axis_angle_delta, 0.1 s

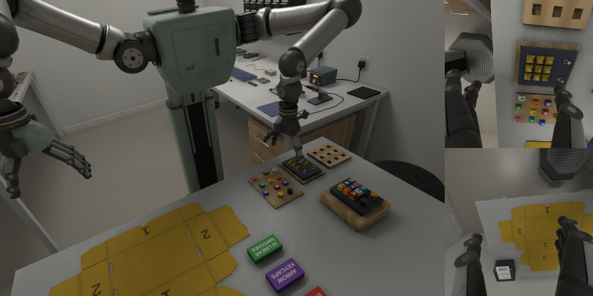R 420 -525 263, 0 0 -100, 0 100 0, 126, tips 0 -75 145, 23 74 147, 0 74 147, -23 74 147. L 427 155 64, 1 0 -100, 100 2 1, 126, tips 0 73 146, 23 -96 135, 0 -73 147, -23 -97 134. Base. Camera 998 -339 603, -76 33 -56, 46 88 -10

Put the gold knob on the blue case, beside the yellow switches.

right position: 0.0 0.0 0.0; rotation: -0.72 -0.65 0.25 0.1
left position: 0.0 0.0 0.0; gripper: 12.6; thumb: 0.0 0.3 -0.2; index: 0.0 -0.6 -0.6; middle: 0.0 0.0 0.0; ring: 0.0 -0.6 -0.5
